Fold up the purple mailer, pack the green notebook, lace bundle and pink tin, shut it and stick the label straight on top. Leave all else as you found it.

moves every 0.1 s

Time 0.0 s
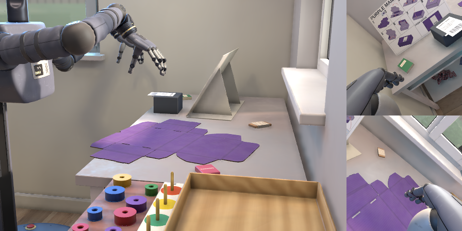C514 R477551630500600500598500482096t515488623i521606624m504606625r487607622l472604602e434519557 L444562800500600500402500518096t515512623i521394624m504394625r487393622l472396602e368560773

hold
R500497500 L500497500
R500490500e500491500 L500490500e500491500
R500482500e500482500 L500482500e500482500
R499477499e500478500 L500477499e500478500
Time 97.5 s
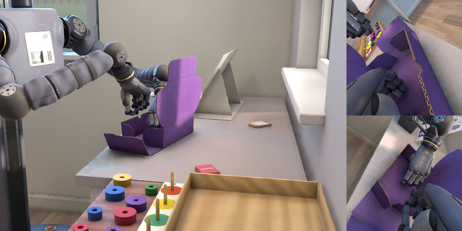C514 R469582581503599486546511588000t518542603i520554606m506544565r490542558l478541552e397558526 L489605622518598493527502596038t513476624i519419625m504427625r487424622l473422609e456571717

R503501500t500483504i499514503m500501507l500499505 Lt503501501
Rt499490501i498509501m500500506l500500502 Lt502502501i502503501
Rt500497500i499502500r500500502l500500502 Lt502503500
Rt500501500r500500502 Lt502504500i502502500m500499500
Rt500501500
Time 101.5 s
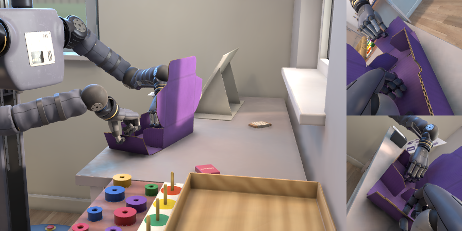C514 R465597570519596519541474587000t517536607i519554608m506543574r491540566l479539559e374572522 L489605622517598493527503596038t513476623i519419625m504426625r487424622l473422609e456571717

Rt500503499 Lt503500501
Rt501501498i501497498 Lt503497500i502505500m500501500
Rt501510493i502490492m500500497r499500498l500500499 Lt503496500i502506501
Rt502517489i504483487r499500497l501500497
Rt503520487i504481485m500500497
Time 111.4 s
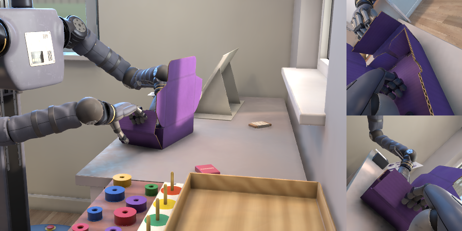C514 R468590575537580548530441575063t515508624i521586625m504587625r488587622l472589609e370581530 L489605622517598493527502596039t513476623i519419625m504426625r487424622l473422609e456571717

R513500517509498496500 Lt503497500
R513501518506499497500t500502500i500499500m500498500r500498500l500498500
R513502519503500498500t500505500i500498500e509503509 Lt503499500i502504500
R513503519t501512500i500494500m500497500r500496500l500497500 Lt503500500m500499500
R513502518498500501500t501522497i500488499m500494499 Lt503501501i502503500
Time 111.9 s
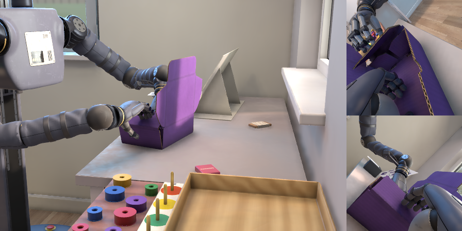C514 R474589586541572556525432569055t515513624i521582625m504584625r488585622l472586609e375584536 L489605622517598492527503596038t513476623i519419625m504427625r487424622l473422609e456571717

R513503519495501503500t502526495i500486498m500491498r500495500l500496500 Lt503500501
R513503519490502506500t499495500i500501500m500497500 Lt503498501i502504501
R512503518487502507500t499485502i500507501 Lt503497501i502505501m500501500
R508502511491501505500t499481502i500508501 Lt503497500
Rt500488501i500504501 Lt503498500
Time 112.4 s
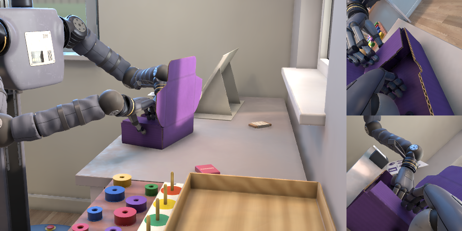C514 R479590594535583543532447578050t515515624i521580625m504579625r488580622l472582609e383580536 L489605622517598493527502596038t513475623i519418625m504427625r487424622l473422609e456571717

R502502500t500496500 Lt503501500i502504500m500499500
Rt500502500 Lt502502500i502503500
Rt500507500i500498500m500499500r499495500l500495500 Lt502502501
Rt500510499i500496499 Lt503500501i502504501
R503503500497501501500 Lt503497501i502505501m500501500
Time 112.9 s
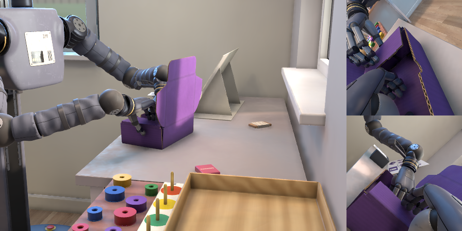C514 R479590594535584542532447578051t515513624i521581626m504579625r487576622l472578609e383580536 L489605622517598493527502596039t513476623i519419625m504426625r487424622l473422609e456571717

R503505502491502502500i500496499m500498500r500498500l500498500 Lt503496500
R503506503487502503500t501505500i500495500m500497500r500498500l500498500
R503507504486502504500i500495500r500498500l500498500 Lt503498500
R503508503487502503500t501505500i500495500m500497500r500497500l500498500 Lt503500500i502504500m500499500
R503507502487502502500t500505500m500497500r500497500l500497500 Lt503501501i502503500
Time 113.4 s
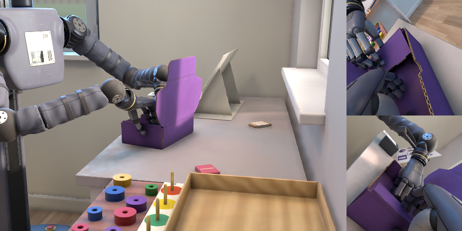C514 R479593595532592522537466587041t515519624i521575625m504575625r487573622l472575609e387576534 L489605622517598492527503596038t513476623i519419625m504427625r487424622l473422609e456571717

R503508501488503503500t500506500i500497500
R503509500489503503500i500497500m500498500r500498500l500497500 Lt503499501i502504501
R503509499490502501500t500505500i500496500m500498500r500497500l500497500 Lt503498500i502505500m500501500
R503509499490502499500t500505499i500495500m500497500
R502508498491502498500t500505499r500497500l501497500 Lt503499500
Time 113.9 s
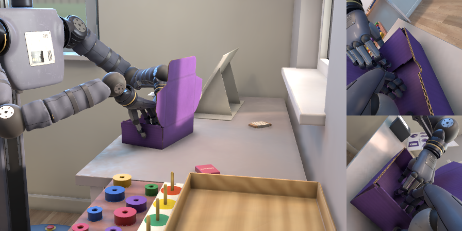C514 R479597594531595500542486590033t515523624i521572625m504571625r487569622l472571609e391573533 L489605622517598493527502596038t513476623i519419624m504427625r487424622l473422609e456571717

R502507498492502496500t500506499i500495499m500497500r500497500 Li502505501
R502507498492501494500t501506499i500495499m500497500l500497500 Lt503498501
R502507498492501494500t500507499i500494499r500498500
R502506497493502495500t500507498m500497499l500498500
R502506497494501495500t500507498i500494499m500497499r500498500l500498500 Lt503499500i502504500m500499500
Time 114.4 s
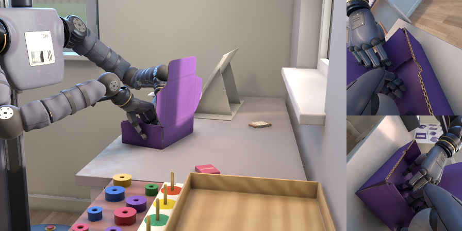C514 R479599593539591487544494590025t515528623i521569625m504568625r487565622l472567609e389574533 L489605622517598493527502596038t513476623i519419625m504427625r487424622l473422609e456571717

R503506497495501494500t500507499i499492499 Lt503501500
R503506496495501494500t500508498i499491498m500497499 Lt503502500i502503500
R502507495495501495500t501509498i500490498m500497499r500499500l500499500
R502507495495501495500t501510497i500489497m500496499r500499500 Lt503498501i502505501m500501500
R503507494495501495500m500496499 Lt503496501i502506501
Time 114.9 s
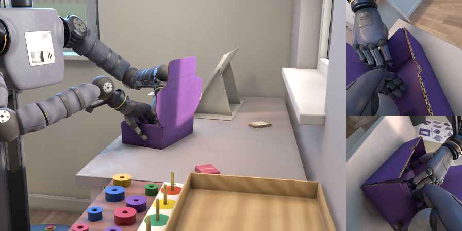C514 R479600592550584477545498589017t515533622i521567625m504565624r487563622l472565609e386576533 L489605622517598492527503596038t513476623i519418624m504426625r487424622l473422609e456571717

R503507494495501495500t501510497i499489497m500495499r500499500l500499500
R503506495496501496500r500499500
Rt500510497i499489497m500495499l500499500 Lt503499500i502505500
Rt501510497i500489497r500499500l500499500 Lt503501500i502504500m500499500
Rt501511497i500489497m500495499r500498500l500498500 Lt503502500
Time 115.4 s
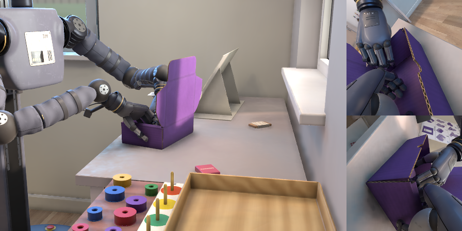C514 R479601591555579472545500589011t515537621i521563624m504562624r487562622l472564609e384578534 L489605622517598493527502596038t513475623i519418625m504427625r487424622l473422609e456571717

Rt501513496i500489497m500494498 Lt503503501
Rt502514496i499488497m500493498r500498500l501498500 Lt503500501
Rt502515495r500498499 Lt503497501i502506501m500501500
Rt502516494i499487496m500492497r500497499l500498500 Lt503496500
Rt502518493i500486495m500491497r501495498l500498500 Lt503497500
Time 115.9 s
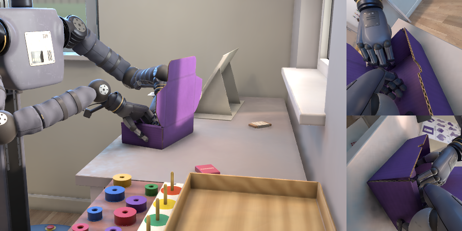C514 R479601591555579472545500589006t515539622i521560624m504560624r487560622l473561609e384578533 L489605622517598493527502596038t513476623i519419625m504427625r487424622l473422609e456571717

Rt503519492l500498500 Lt503499500i502505500
Rt503520492i499487495 Lt503500500i502504500m500499500
Rt503521491i499487495m500492497l500498500 Lt503502501i502503500
Rt503522490i499486495m501491496r500496499
Rt504524489i499485494m501490496l500498500 Lt503499501i502504501
Lt503498501i502505501m500501500
Rt504526487i499484493m500489495r501495498l501497499 Lt503498500
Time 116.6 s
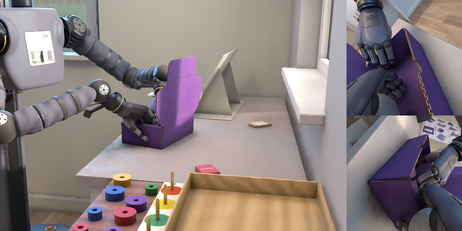C514 R479601591554579472545500589003t515539622i521558624m505558624r487558621l472558609e384578533 L489605622517598493527502596038t513476623i519419625m504426625r487424622l473422609e456571717

R504504498499501499500t503523490i499486495m500490496 Lt503499500
R504507498499500497500t503518493i499490496m500492496r500496498 Lt503501500i502504500m500499500
R504510498499500497500t502515495i499492498m500493497r500497499l500499500 Lt503502501i502503500
R504513497498501497500t502513496i500493498m500494498r500498499
R504516497498501498500t502512496i500495498m500495498 Lt503500501i502504501
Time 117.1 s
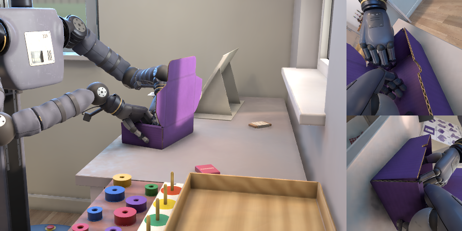C514 R480602591559575470545500589004t514538623i520557624m504557624r488557621l472557609e382579534 L489605622517598492527503596038t512476623i519419625m504426625r487424622l473422609e456571717

R503516498499500498500t503511496i500495498m500496498r500499500 Lt503498500i502505500m500501500
R502517497498500498500t503511496i500496498
R502520497498500497500t503513496m500499500
R502522497498500497500t502512496i500497499 L500519503t503499501
hold
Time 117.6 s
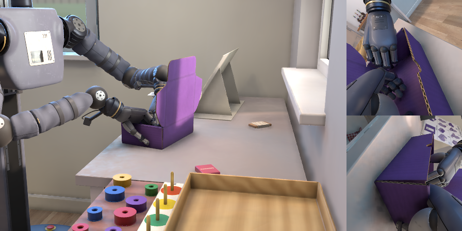C514 R480604591561573469546499589005t514536624i521556624m504557624r488557621l472557609e381581535 L489605622518598492527502596038t512475623i519418624m504427625r487424622l473422609e456571717

hold
Li502505501
Rt503512496 Lt503501501m500499500
Lt503502501i502504501
hold
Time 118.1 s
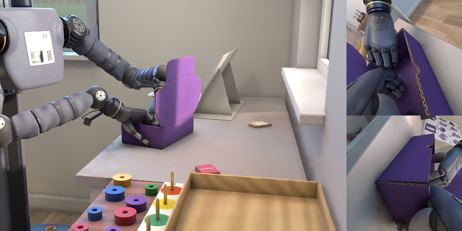C514 R480604591560573468547500588005t513536623i521556624m504557624r488557621l472557609e381581536 L489605622518598493527502596038t512475623i519418625m504426625r487424622l473422609e456571717

Ri500498499 Lt503503501i502503500
Lt503504501
Lm500499500
R502518496 Lt503502501
R502512496499498500500 Lt503500501i502504501m500501500
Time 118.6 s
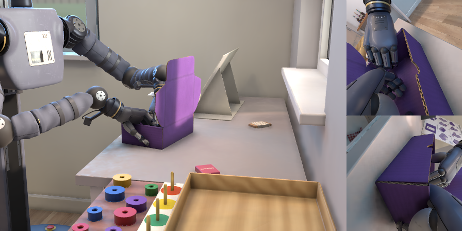C514 R480604591560574469547500588005t513536623i521556624m504557624r487557621l472557609e381581536 L489605622518598493527502596039t512475623i519418624m504425625r487424622l473422609e456571717

R502506496500498502500t503509497 Lt503498500i502505501
R503499496502499503500t501503499i500499500m500499500
R503493496503499504500t500499500i500500499m500501500r500501500l500501500 Lt503499500
R503492497502499502500t500497500i500501499m500502499r500502500l500502500 Lt503500500
Rt499496500i500502499m500503499r500503500l500503500 Lt503500501i502504500
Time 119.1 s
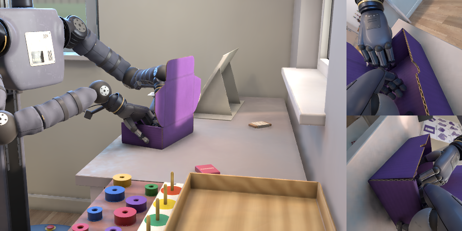C514 R480602590555579471545501589009t513535623i521559623m504559624r487559621l473558609e384578534 L489605622517598492528503596038t512476623i519418625m504427625r487424622l473422609e456571717

Rt500495500i500503500m500503499r500504500l500504500
Rt501494501i500506502m500505501r500507500l499510500 Lt503499501i502505500
Ri500507502m500505501l500508500
R503500500501500502500t501497501i500505501l500506500
R502483500504501508500i500501500 Lt503500501i502504501
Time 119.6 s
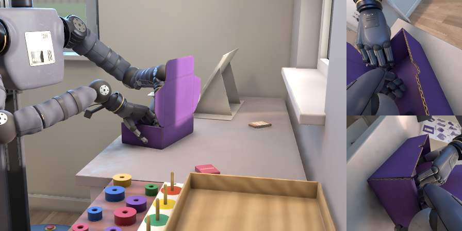C514 R480601590554579472545500589023t514528624i521567625m504566625r487566621l472568609e384577533 L489605622517598493527502596038t512476623i519418624m504427625r487424622l473422609e456571717

R501462501508503515500t501499500
R500453504511507517500 Lt503501501m500499500
R500452505513511514500 Lt503502500i502503500
R502453505514518510500 Li502502500
R503453506514525507500 Lt503503501
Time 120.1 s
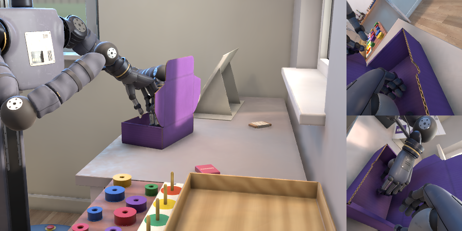C514 R478575593528595485565493576024t515527624i521566625m504566625r487567621l472569609e397568534 L489605622517598493527502596039t513476623i519419624m504426625r487424622l473422609e456571717

R504453507514527505500 Lt503499501i502504501m500501500
R504453506514528505500e524484511 Lt503496501i502506501
R505454506514528505500e524472503 Lt503496500
R507456506514528504500e523460496
R511461505514528501500e519456493 Lt503499500i502505500
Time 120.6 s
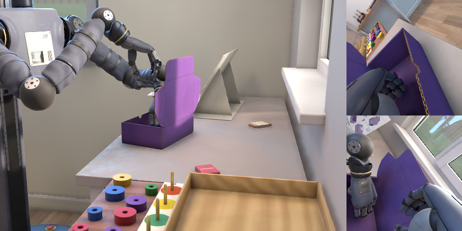C514 R479549597516599500594485529024t515527624i521566625m504566625r487567621l472569609e410555537 L489605622517598492527503596038t513476623i519419625m504427625r487424622l473422609e456571717

R514465505513528498500e515456493 Lt503500500i502504500
R519469504512528494500e513458497 Lt503501501m500499500
R522472504511528492500e513464503
R525477504511528491500e514470510 Lt503498501i502505501m499500500
R528481503510527491500t500496500i500504500m500504500r500504500l500504500e514469513 Lt503497500m500501500
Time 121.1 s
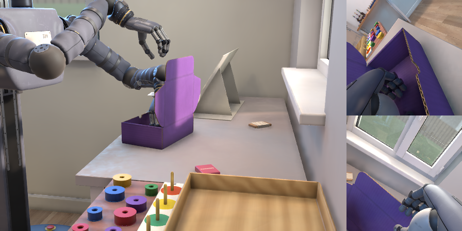C514 R489532600532594509592472473024t515527624i521566625m504566625r487567621l472569609e418533538 L489605622517598493527502596038t513476623i519419625m504426625r487424622l473422609e456571717

R536492498507520491500e510480511
R541503493504512493500 Lt503499500
R529506493502505496500 Lt503500500i502504500m500499500
R512504497 Lt503501501
R504503499
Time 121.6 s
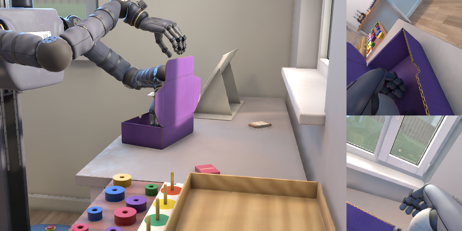C514 R502531598541591508584466457031t515523624i521570625m504570625r487571621l473573609e422529542 L489605622517598492527503596038t513476623i519419625m504426625r487424622l473422609e456571717

Lt503498501i501505501m500501500
R503503499t500501500i500499500m500499500r500499500l500499500 Lt503496500i501506501
R502508500t501505499
R500514500t500502500i500498500m500498500r500498500l500498500 Lt503498500i502505500
R499517501t501506499i500497500m500499500l500498500 Lt503500500i502504500m500499500
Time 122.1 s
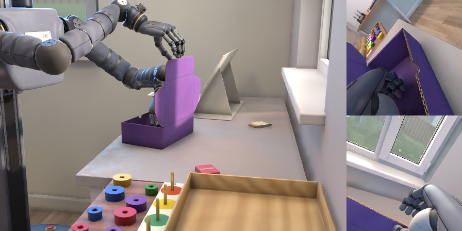C514 R501535598541591508584466458027t515526624i521569625m504569625r487569621l473571609e421531542 L489605622517598492528503596038t512476623i519419625m504427625r487424622l473422609e456571717

R499518501t500500501i500499500m500498500r500498500l500498500 L500519503504500501500t503501501i502503500
R499518501t500504500i500498500r500498500l500498500 Lt503502501
R499516501t501513496i500493498m500496499 Lt503499501i502504501
R501511500t500502500i500499500m500499500 Li502505501
R503505499t499495501 Lt503498501m500501500
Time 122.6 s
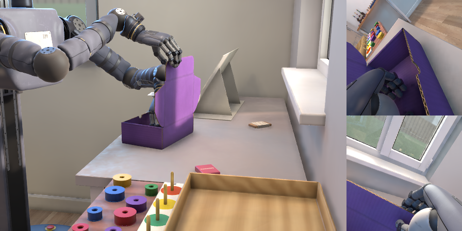C514 R500541599541591508584466458016t516534623i521564625m504566625r487567621l473569609e420536541 L489605622517598493527502596038t513476623i519419625m504426625r487424622l473422609e456571717

Rm500501501 Lt503499500
Rt500499501i500499501m500498501r500497500l500497500 Lt503500500i502503500m500499500
R503502500t500504500i500496500m500496500r500495500l500495500 Lt503502500m500499500
Ri500495500m500495500l500495500 Lt503502501
Rt500504500i500494500m500495500r500495500l500495500 Lt503500501
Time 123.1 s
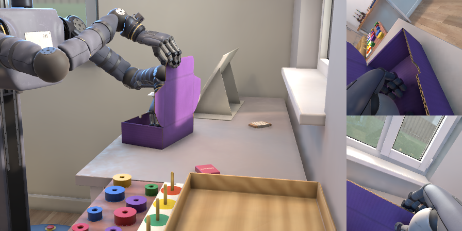C514 R500541599541591508584466457014t515532624i521562625m504562625r487562621l473564609e420536541 L489605622517598493527502596039t513476623i519419624m504426625r487424622l473422609e456571717

Rt500503500i500495500m500495500r500495500l500495500 Lt503497501i501505501m500501500
Rt500503500i500495500m500495500r500495500l500495500 Lt503496500
Rt500504500i500494500m500495500r500495500l500494500
Rt500504500i500494500m500495500r500495500l500494500 Lt503498500
R503502499t500504500i500494500m500494500r500495500l500494500 Lt503500500i502504500
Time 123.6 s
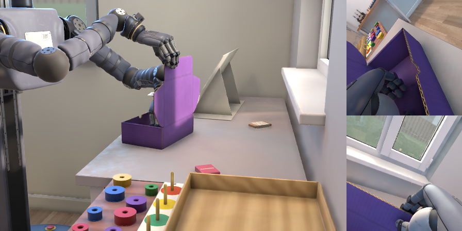C514 R500541599541591508584466458002t515537624i521554626m504554626r487554622l473555610e420536541 L489605622517598493527502596038t512476623i519419625m504427625r487424622l473422609e456571717

Rt500504500i500498500r500496500 Lt503502501i502503501m500499500
Rt501511496i499492497m500498498r500494500l500495500
Rt503526488i499484492m501495496 Lt503500501
R503503499499501500500t505539478i498479489m501492495 Li502504500
R501503500497501494500t505537479i498482490r501494497l501497499 Li502503500
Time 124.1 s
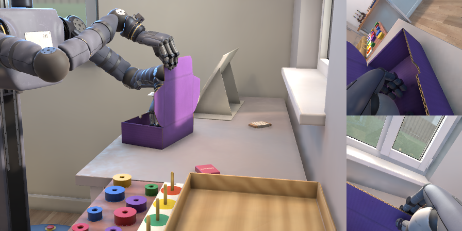C514 R499542599542590507583464458000t516539624i522551625m505551624r487550623l472552610e420536541 L489605622517598493527502596038t512476623i519419625m504426625r487424622l473422609e456571717

R497504502494500488500t504537480i497481490m500491495r502492496l502496498e495503493
R495505503493500485500i497480490l502495498 Lt503501501
R495506503492501485500t504535481
R496508503492501485500
R497511502493501485500
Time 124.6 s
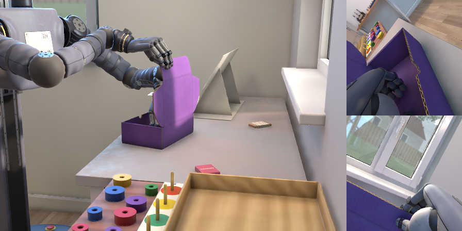C514 R496542601566575495570437466000t516539624i521552625m503551624r487549622l472552610e417539538 L489605622517598493527502596038t512476623i519419625m504426625r487424622l473422609e456571717

R497513502493501485500
R497516502492501485500e497511501
R498518502493501486500e497510500
R500520501495501488500e497512502
R501522500496502491500 Lt503502501
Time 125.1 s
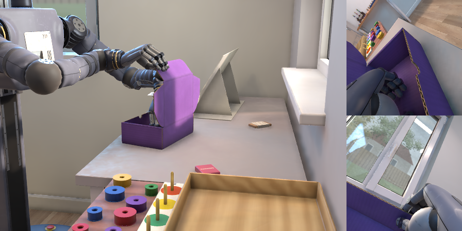C514 R493545602584553487549417476000t516540623i521552626m503551624r487551623l472552610e415544537 L489605622518598493527502596038t512476623i519419625m504426625r487424622l473422609e456571717

R502523500497502494500
R503522499497501495500
R503521499498501494500
R504521498498501495500
R506521497499501496500
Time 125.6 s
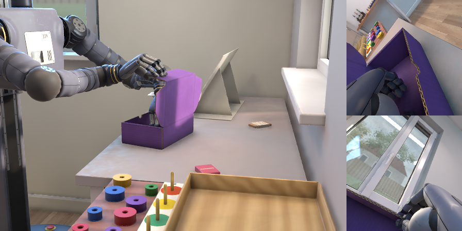C514 R492551603590540483537409482000t515539624i521551625m502553624r487552623l472550609e414549538 L489605622518598493527502596038t512476623i519419625m504426625r487424622l473422609e456571717

R507522497499501497500t504536481i498482491m502489495r502489495l503497499
R506524497499501498500t505537480i498480490m502489495r502492496l501498499e499508503
R506522497501500500500
R506517497 Li502503501
R504510498504500506500
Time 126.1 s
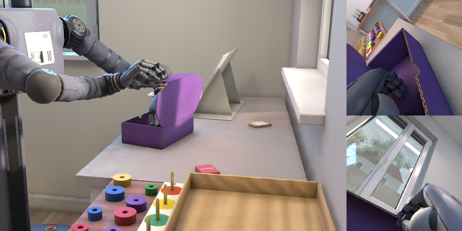C514 R492554603593532482530406485000t514539624i520552626m502556625r487555624l472551610e414550539 L489605622518598493527502596038t512476623i519419625m504426625r487424622l473422609e456571717

R502505499504501508500t504530486i499482492m502489496r501492497l501497499
R502501499505501508500t501512496i500493498m501496499r500497499l500499500
R502497499505500508500t500499500i500501500m500501500r500501500l500501500
R503494499505500508500t500498500i499502500m500503500r500502500l499502500
R503492499505500508500t500501500i499499500m500501500r501500500l500499500e502492499 Lt503503500
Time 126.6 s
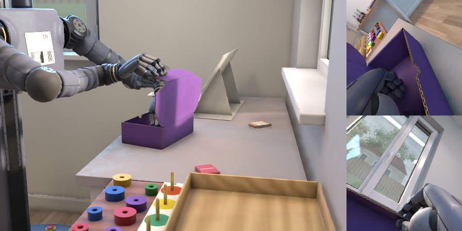C514 R491550603588544484541411480003t514538624i520555626m502557626r487556624l472553610e414549539 L489605622517598493527502596038t512476623i519419625m504426625r487424622l473422609e456571717

R504491499504500507500t500500499i500500499m500501500r500501500l500501500e503491499
R504490499504500506500t500497500i500503500m499504500r500504500l500504500e503492500
R503494499503500505500t500489500i500512498m500509500r501508499l500516499 Lt503499501i502503501
R502498500501500502500t501489500i500516499m501507500r501508499l500512500 L500519504t503497501i502504501m500501500
R503501499t501494500i501513499m502504500r500506498l501506499 Lt503496501
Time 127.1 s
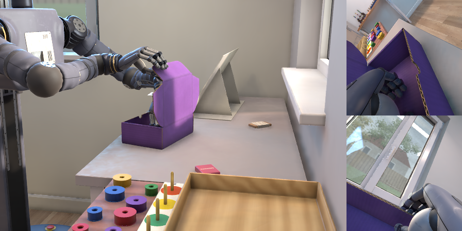C514 R491546603585551486547415476022t515528624i520565625m502564626r488564623l472565610e415546538 L489605622517598492527503596038t512476623i519419625m504426625r487424622l473422609e456571717

Rt500500501i501503500l500502499 Lt503497500
Ri501497500r500501499 Lt503499500
Rt500502500l500502500 Lt503501500i502503500m500499500
Lt503502501
Lt503502501i502502500
Lt503500501i502503501
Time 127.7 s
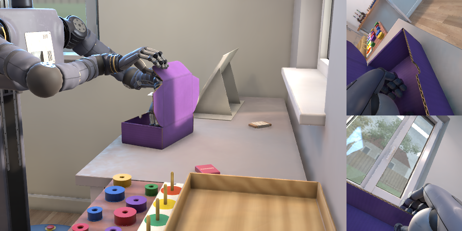C514 R491546603585551486547415476020t515530624i521564626m503565626r488565621l473567609e415546538 L489605622517598493527502596038t512476623i519419625m504426625r487424622l473422609e456571717

Lt503499501i502504501m500501500
Lt503498500
Lt503499500e491512495
Lt503501500e484522489
Lt503502501i502503500m500499500e481527484
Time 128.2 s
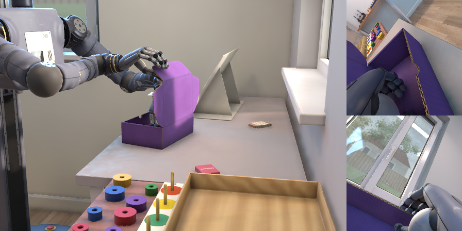C514 R491546603585551486547415476020t515530624i521564626m503565626r488565621l473567609e415546538 L489605622517598492527503596038t513476623i519419625m504427625r487424622l473422609e454575715

Le481527482
Lt503500501e480525481
Lt503499501i501504501e481521482
Lt503498501i501505501m500501500
hold
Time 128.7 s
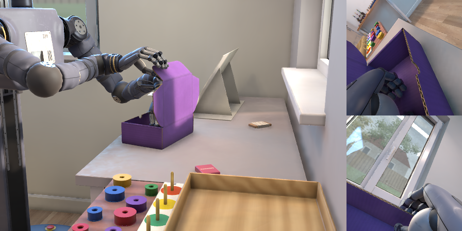C514 R491546603585551486547415476020t515530624i521564626m503565626r488565621l473567609e415546538 L489605622517598493527502596038t512475623i519419625m504426625r487424622l473422609e446585706

R503502500 Lt503500500i502504500
Lt503502500i502503500m500499500
hold
R496497503500500501500 L501510503t503502501
R479486512501500502500 L504489504503501501500t503499501i502504501m500501500
R472475510501499507500t500496500i500504500m501504500r500503500l500504500e505490501 L507466505503502500500t503497500i502506501
